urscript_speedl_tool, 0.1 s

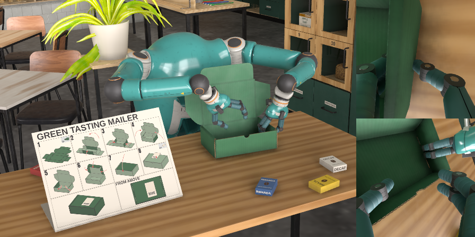R 174 693 1873, 55 73 40, 83 -55 -12, 66, tips 0 -42 146, 12 41 146, -12 41 146. L 320 804 1967, -25 96 13, 92 20 33, 4, tips 0 3 143, 12 -17 145, -12 -19 145. Base. Camera 1608, -2 34 94, 100 5 0

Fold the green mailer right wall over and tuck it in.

speedl(in_tool([-0.035, 0.176, 0.107, -1.17, 0.20, 0.43]), a=5) # right
rq_move(121) # right
set_thumb([0.000, 0.000, 0.000]) # right
set_index([0.000, 0.000, 0.000]) # right
set_middle([0.000, 0.000, 0.000]) # right
speedl(in_tool([0.000, 0.000, 0.000, 0.00, 0.00, 0.00]), a=5) # left
rq_move(255) # left
set_thumb([0.000, 0.000, 0.000]) # left
set_index([0.000, 0.000, 0.000]) # left
set_middle([0.000, 0.000, 0.000]) # left
set_base([0.000, 0.000, 0.00])
